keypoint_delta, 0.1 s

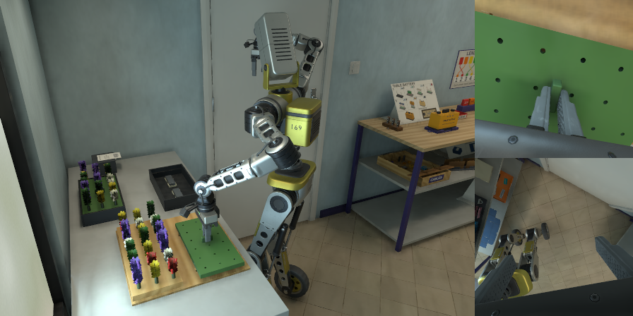R 115 364 1923, 0 100 0, 45 0 89, 110. L -109 787 1051, 0 100 0, -40 0 91, 11. Base. Camera 839, 0 41 91, 100 0 0

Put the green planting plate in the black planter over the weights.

L500494500505500490495500510 B500500500
